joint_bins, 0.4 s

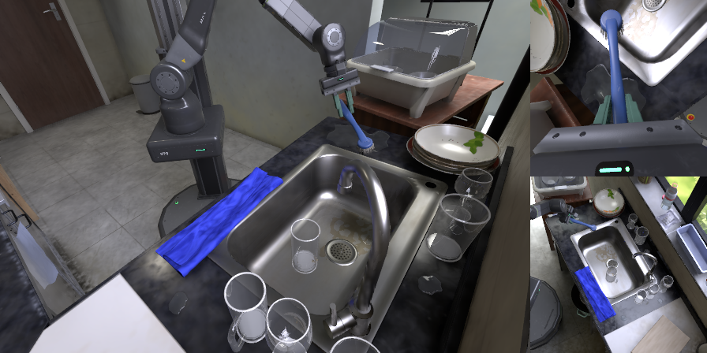R joints -86 42 89 -21 34 102, 202 558 824, 22 25 -94, 2 -97 -26, 24. Torso joints 361. Camera 1000 263 1214, -79 2 -62, 8 99 -7

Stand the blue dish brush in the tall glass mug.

180 108 121 231 134 59 0 128
